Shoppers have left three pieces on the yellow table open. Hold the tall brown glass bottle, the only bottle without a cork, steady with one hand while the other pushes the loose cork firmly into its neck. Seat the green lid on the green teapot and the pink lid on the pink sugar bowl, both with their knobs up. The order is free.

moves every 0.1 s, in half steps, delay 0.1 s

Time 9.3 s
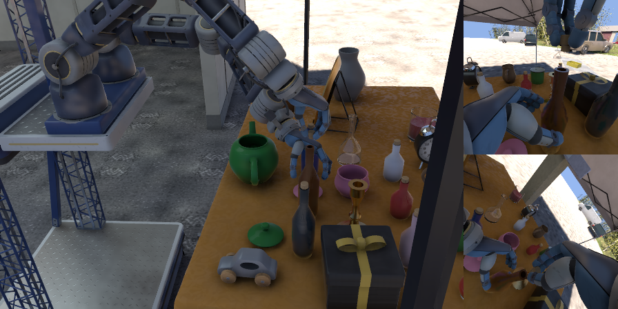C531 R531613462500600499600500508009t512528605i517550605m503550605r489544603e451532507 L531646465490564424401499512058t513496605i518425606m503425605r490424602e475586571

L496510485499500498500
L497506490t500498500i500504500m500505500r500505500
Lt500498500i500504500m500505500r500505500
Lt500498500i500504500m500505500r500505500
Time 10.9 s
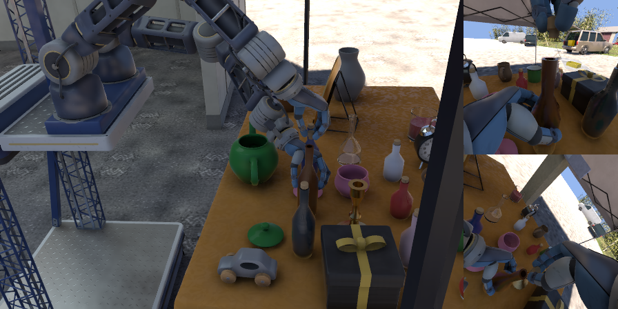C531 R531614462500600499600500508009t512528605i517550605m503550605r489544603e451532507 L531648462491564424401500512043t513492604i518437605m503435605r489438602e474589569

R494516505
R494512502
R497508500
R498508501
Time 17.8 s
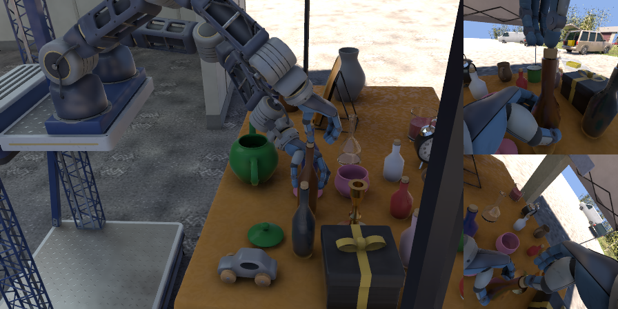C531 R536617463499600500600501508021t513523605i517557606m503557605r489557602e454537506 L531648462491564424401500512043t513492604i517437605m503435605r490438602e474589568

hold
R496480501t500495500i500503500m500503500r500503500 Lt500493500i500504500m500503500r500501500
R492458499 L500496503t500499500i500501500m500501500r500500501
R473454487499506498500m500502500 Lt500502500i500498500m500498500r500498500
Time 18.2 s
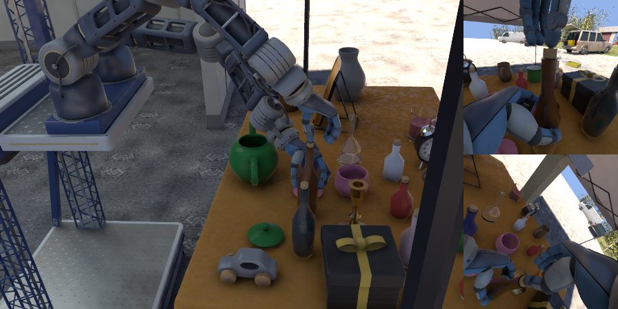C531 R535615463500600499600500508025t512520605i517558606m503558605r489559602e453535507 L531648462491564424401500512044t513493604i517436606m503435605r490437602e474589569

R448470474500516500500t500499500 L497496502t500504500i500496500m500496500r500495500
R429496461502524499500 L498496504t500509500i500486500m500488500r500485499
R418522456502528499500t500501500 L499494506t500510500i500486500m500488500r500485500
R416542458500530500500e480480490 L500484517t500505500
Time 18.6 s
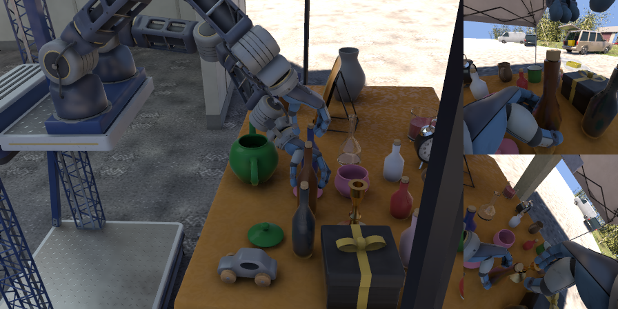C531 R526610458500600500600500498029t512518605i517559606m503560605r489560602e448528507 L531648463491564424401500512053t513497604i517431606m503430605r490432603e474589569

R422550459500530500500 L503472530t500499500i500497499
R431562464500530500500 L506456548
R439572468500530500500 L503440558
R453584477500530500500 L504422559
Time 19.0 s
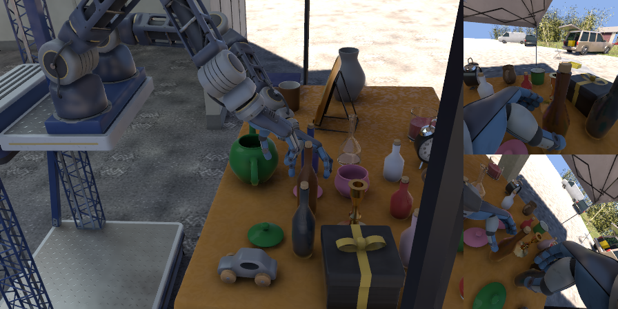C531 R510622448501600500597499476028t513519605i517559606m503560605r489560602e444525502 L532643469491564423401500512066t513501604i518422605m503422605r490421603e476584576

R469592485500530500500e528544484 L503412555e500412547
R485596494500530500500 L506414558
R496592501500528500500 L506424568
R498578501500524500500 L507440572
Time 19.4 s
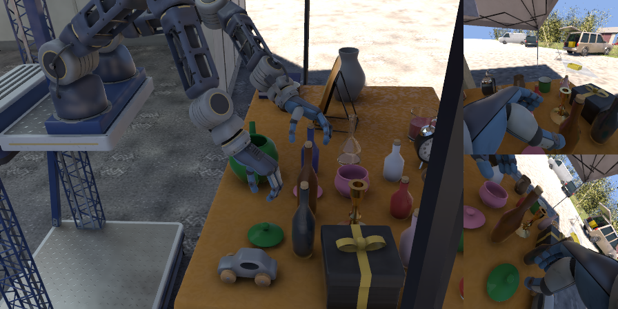C531 R503642445500600500589500455028t513519605i517559606m503560605r489560602e449534499 L533625481491564423401500512066t513500604i518422605m503422605r490421603e477567589

R501560502499516498500 L507456570501500502500
R500542500499508498500 L506470558
R500528500 L502480543
R500518500 L500490523
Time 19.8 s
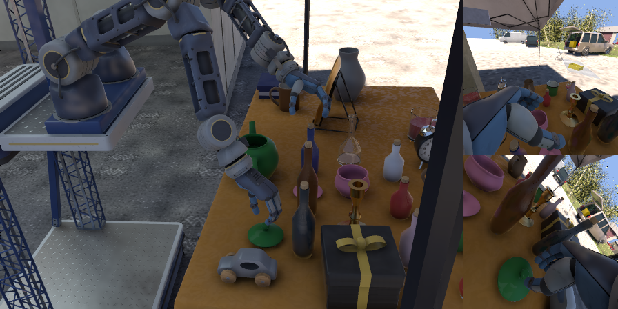C531 R503656445501600500583500444028t513519605i517559606m503560605r489560602e458546503 L535615496491564424401500511066t513500604i518422605m503422605r490421603e474555599

R500512503500500500500
L497498500
hold
hold
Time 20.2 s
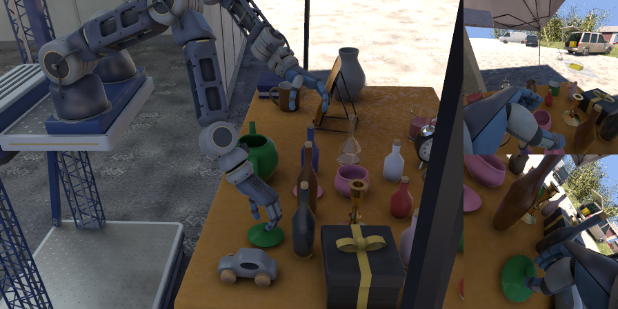C531 R503659445501600500582500443028t513519605i517559606m503560605r489560602e459548503 L536614499491564424401499512066t513500604i518422605m503422605r490421603e474554602

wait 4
R497506500
R497514500
R500518500
R500518500
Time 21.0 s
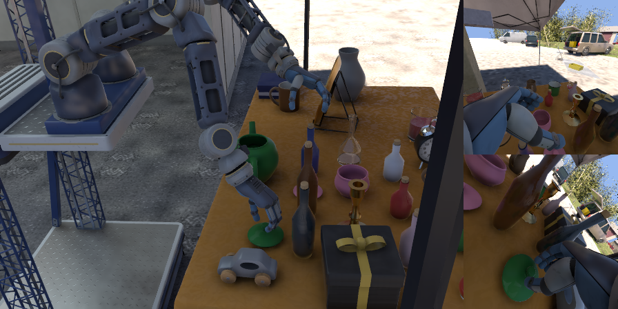C531 R503661445500600500582500443028t513519605i517559606m503560605r489560602e460550503 L536614498491564424401499512066t513500604i518422605m503422605r490421603e474554602

R498514501
R498508501
hold
hold
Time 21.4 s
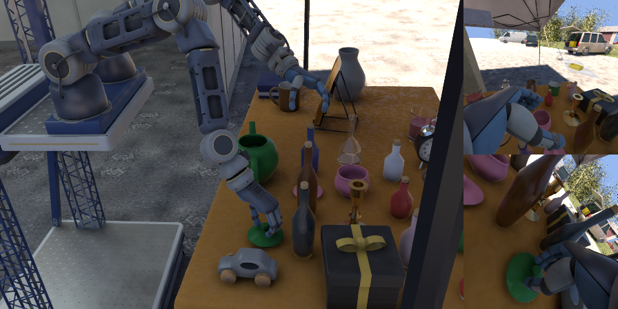C531 R503664445500600500582500443028t513519605i517559606m503560605r489560602e461553503 L536614498491564424401499512066t513500604i518422605m503422605r490421603e474554602

hold
R498500501t500506500i500493500m500495500r500495500
hold
R497500500t500506500i500493500m500494500r500495500
Rt500505500i500493500m500494500r500494500
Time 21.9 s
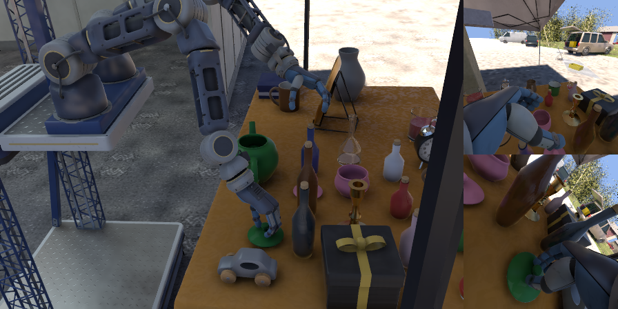C531 R503664445501600500582500443018t513524605i517554606m503556606r489556602e461554503 L536614498491564424401499512066t513500604i518422605m503422605r490421603e474554602

Rt500505500m500494500r500495500
Rt500500499i500498499m500494499r500494500
Rt500500499m500493499r500494500
Rm500493499r500494500
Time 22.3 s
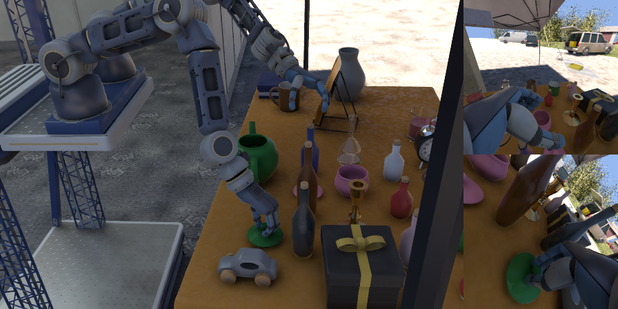C531 R503664445501600500582500443015t513523605i518551606m503551606r489550602e461554503 L536614498491564424401499512066t513500604i518422605m503422605r490421603e474554602

R498494501r500494500e495492494
R498488501t500507499i500497500m500499499r500497500
R498472501t501512497i500495498m500499498
R500456503t501516496i500493498m500498498
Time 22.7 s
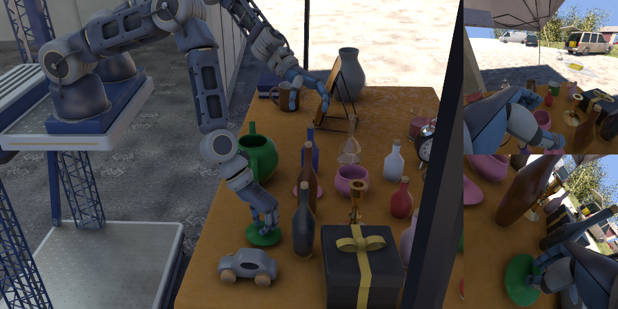C531 R503663445500600500582500443014t513523605i518550606m503549606r489544603e461552503 L536614498491564424401499512066t513500604i518422605m503422605r490421603e474554602

R500434513500490500500t501512497m501496498 L497498500
R497418527500478500500t500508498i500495499
R497410542500470500500t499508498m501494498e453418500
R496412555501466502500t499510497m500493497e448418504 L498498501
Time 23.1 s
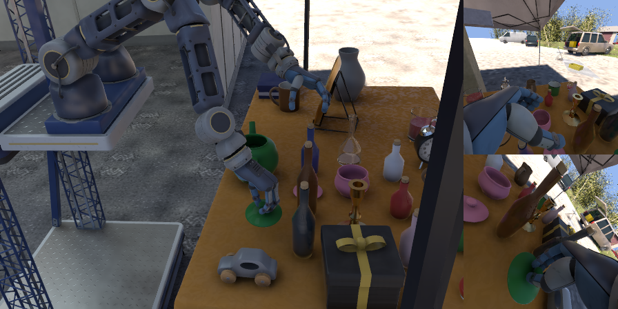C531 R503648449501600500588499452010t514526604i518547605m504551606r489544603e456541503 L535614498491564424401499512066t513500604i518422605m503422605r490421603e474554602

R495420571501464502500e452426516
R495430584500462500500t499511497i499496498m500491496r500499500e457436527
R494444592500462500500t499510497
R496456598500464500500i500497499
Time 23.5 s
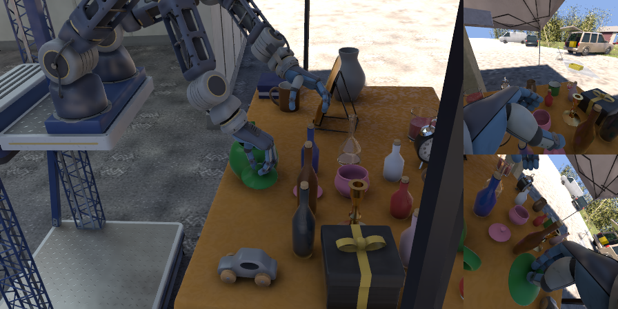C531 R502632465500600500598500478007t514528604i517544604m503551606r489544603e445524507 L536614498491564424401499512066t513500604i518422605m503422605r490421603e474554602

R494470602500464500500
R493478605500462500500
R494482606501462502500
R494484606501464502500
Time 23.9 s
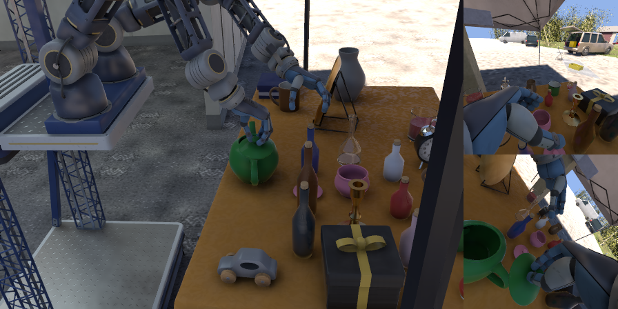C531 R501626487500600500600500506007t514528604i518543603m502551606r489543603e439516515 L536614498491564424401499512066t513500604i518422605m503422605r490421603e474554602

R494486596502468499500t498510497i499500500m501490496r500499500
R494488582502472499500
R494490562500478500500
R496494545500484500500
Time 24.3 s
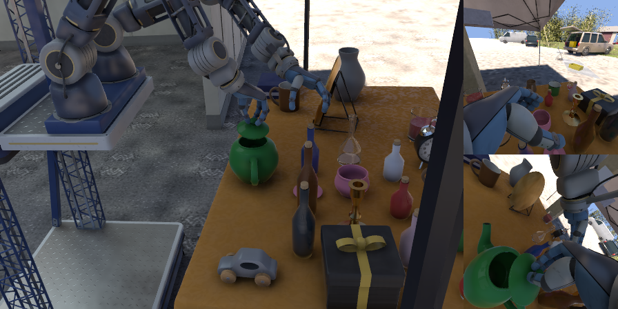C531 R500624508500600500595500530007t513528604i517543604m502551606r489543603e435512522 L536614498491564424401499512066t513500604i518422605m503422605r490421603e474554602

R498496524500490500500
R497496510
hold
R498498501
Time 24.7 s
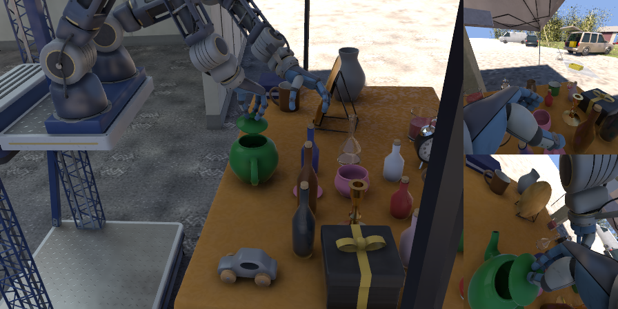C531 R500623511500600500594500534007t513527604i517543604m502551606r489543603e435511523 L536614498491564424401499512066t513500604i518422605m503422605r490421603e474554602

Rt497510497m502491496r500499499
hold
hold
R498508504495500496500
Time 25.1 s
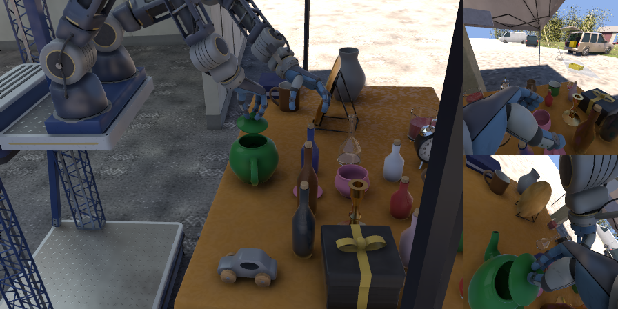C531 R500624511500600500594500534007t512527604i517543604m504551606r489542602e435511523 L536614498491564424401499512066t513500604i518422605m503422605r490421603e474554602

R496520508487500492500
R494532512480500490500
R492536513479500488500
R493534510483500490500
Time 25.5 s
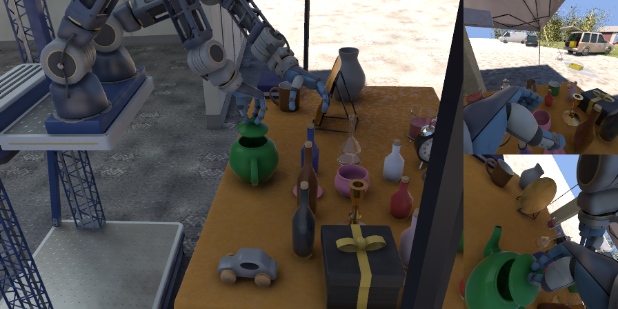C531 R500629513505599490594499535007t512527604i517543604m504551606r489542602e437513527 L536614498491564424401499512066t513500604i518422605m503422605r490421603e474554602

R495528504488500494500e529528549
R497522502e524526539
R498518501e519522526
R498514501e515518516
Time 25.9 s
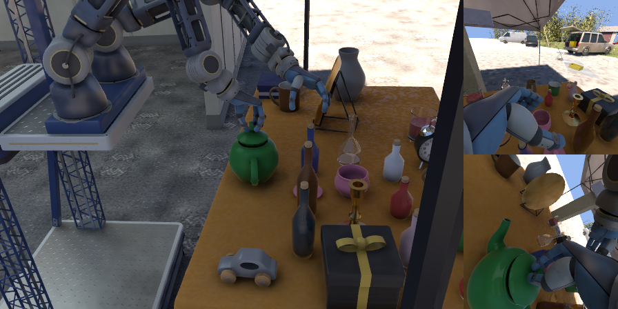C531 R499635513509598483594498535007t512527604i517543604m504551606r489542602e443518537 L536614498491564424401499512066t513500604i518422605m503422605r490421603e474554602

R498510501e514514515
R498506501e511512514
R499504498e508510514
R497502500e505510514
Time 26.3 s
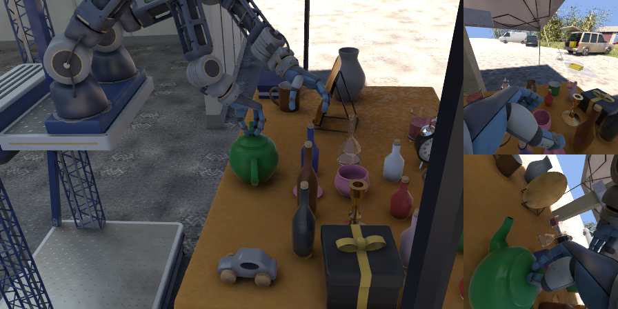C531 R499637513509598483594497535007t512527604i517543603m504551606r489542602e446521540 L536614498491564424401499512066t513500604i518422605m503422605r490421603e474554602

Rt500511497i501501501m500490496e505508514
hold
hold
hold
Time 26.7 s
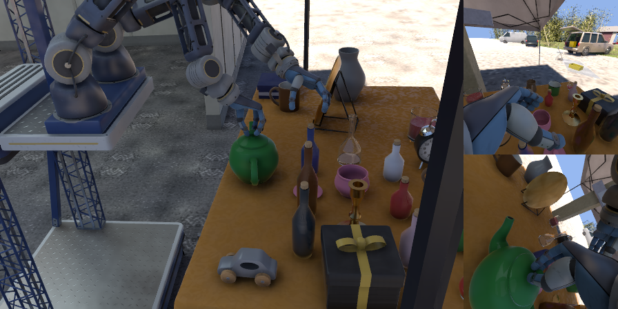C531 R499638513509598483594497535008t512527604i518543604m504551606r489542602e446522542 L536614498491564424401499512066t513500604i518422605m503422605r490421603e474554602

Rt500506499m500495498 L500498513506504498500
R497498500t500499500m500499500 L501498529512508496500
Rt500498500i500502500m500502500r500502500 L504496542515512494500
R498496501t499496500i500505500m500504500r500505500 L505496551520514493500
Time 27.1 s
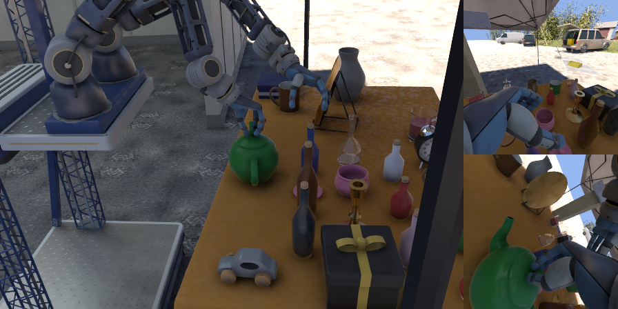C531 R499638513509598483594497535009t513526605i518543604m503551606r489542602e446522542 L536615503489569428401501516066t513500604i518422605m503422605r490421603e472549600

R498494501t500490499i500515500m500511499r500516500 L506494558522516493500e464430455
R500490500t500490499i500515501 L507492562525516494500e466442458
R499478496t500495500m500506499 L508494564527516492500e473458468
R501466492500502500500r500507500 L507494562525516494500e479470476
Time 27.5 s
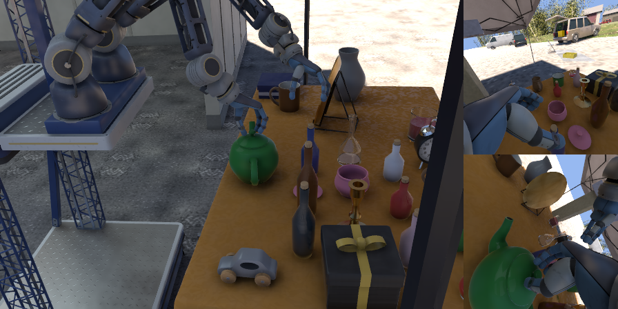C531 R499636513509598483594498535030t512517604i518557605m503561606r489556602e446521542 L538614516485580442404502527066t513500604i518422605m503422605r490421603e466536593

R512458483502508499500t500502500 L505494556522516493500e484480482
R525458474504516499500i500501500 L503498550521514494500e489486488
R538476464506526501500 L501498539516512495500
R547498460507532500500t500501500r500499500 L502498526510508497500
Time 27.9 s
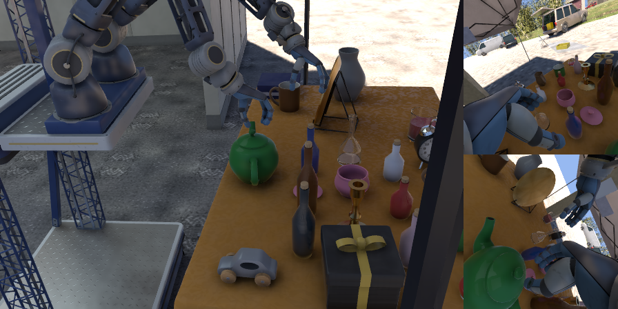C531 R503628509508598484596497526030t512518604i518560605m503561605r489561602e441516539 L539614528483589458408501538066t513500604i518422605m503422605r490421603e462531589

R552514459507532500500t501506500i500497500m500499500 L501498514506504498500
R552520459507532500500t500500501i500501500m500501500
R550524460507534500500t500504500i500498500m500498500
R550528460507534500500t500498500i500501500m500499500
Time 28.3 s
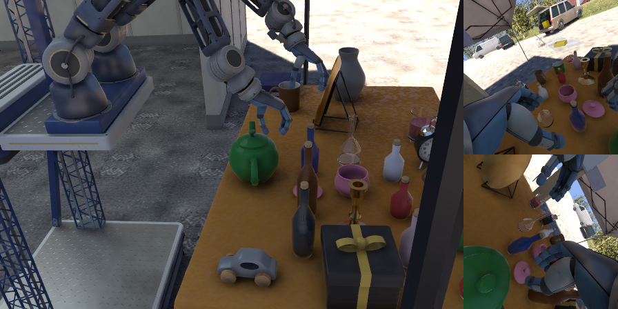C531 R516633499503599489600497498028t513520605i518560605m503561605r489560602e449524534 L540614531483591462409500541066t513500604i518422605m503422605r490421603e461530589

R550530463507534500500
R547532463507534500500
R544536465507534500500
R542542469507532500500
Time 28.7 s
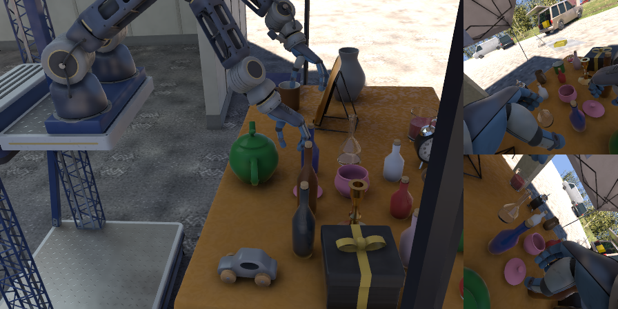C531 R525639492501600493597498476028t513519604i518560605m504560605r489560602e454531530 L539614531483591462409500541066t513500604i518422605m503422605r490421603e461530589

R535550474507532500500
R528554477506532498500
R520554483504528499500
R514548489504520499500
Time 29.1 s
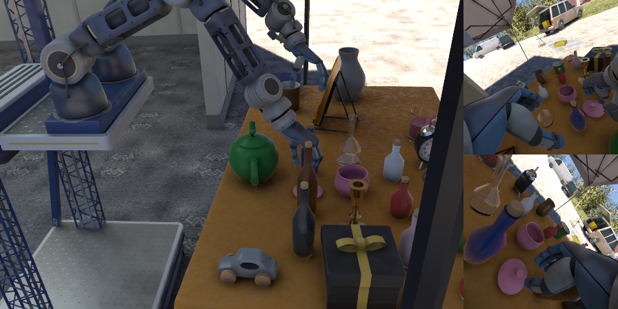C531 R533651486500600498588499453028t513519604i518560605m504560605r489560602e461542525 L540614531483591462409500541066t513500604i518422605m503422605r490421603e461530589

R507538492502512499500
R502526499
R500516503500500500500
R498510501
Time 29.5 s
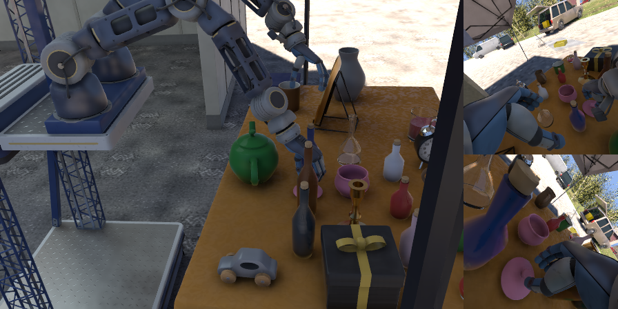C531 R535659485500600500585500447028t513519604i518560605m504560605r489560602e465552526 L539614531483591462409500541066t513500604i518422605m503422605r490421603e461530589

R497506500
hold
hold
hold
R498504501
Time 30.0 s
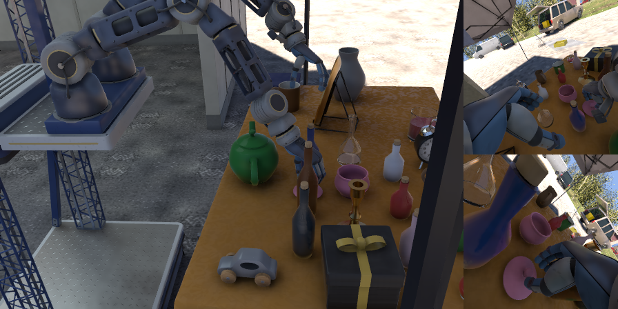C531 R535660485500600500585500447028t513519604i518560605m504560605r489560602e465552526 L540614531483591462409500541066t513500604i518422605m503422605r490421603e461530589

R498512501
R498518501
R498518501
R498514501e504514499
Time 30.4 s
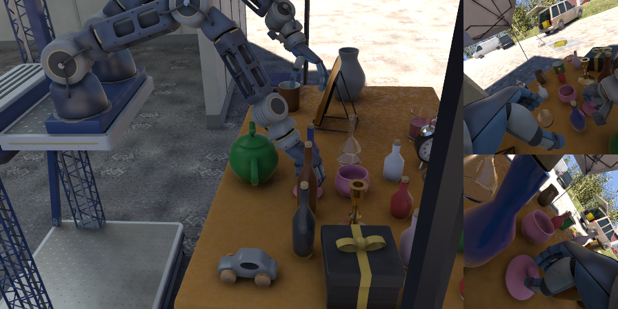C531 R535663485500600500585500447028t513519604i518560605m504560605r489560602e466555527 L540614531483591462409500541066t513500604i518422605m503422605r490421603e461530589

R498508501500498500500e503510498
R497504500e502506499
Re500504500
hold
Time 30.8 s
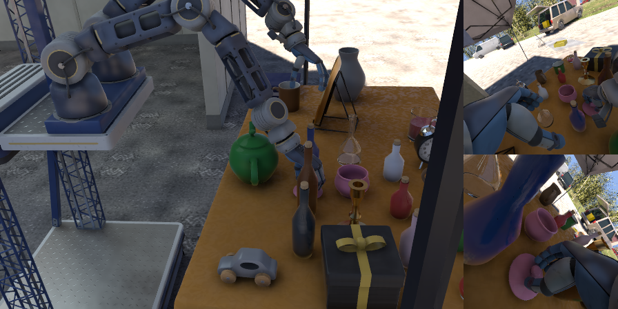C531 R535665485500600500585500448028t513519604i518560605m504560605r489560602e467557528 L540614531483591462409500541066t513500604i518422605m503422605r490421603e461530589

hold
R498498501t500505500i500496500m500495500r500495500
R498500501
Rt500505500i500496500m500495500r500495500
